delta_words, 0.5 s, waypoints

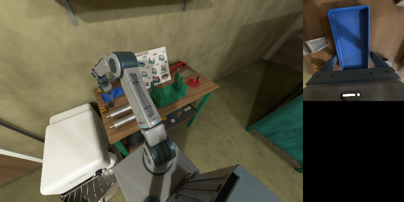R -353 614 582, 0 100 1, 65 0 -76, 104. Base. Head -38 50. Camera 635, 0 76 65, 100 0 0

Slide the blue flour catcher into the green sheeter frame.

R right 0 tipaway 0 close 6
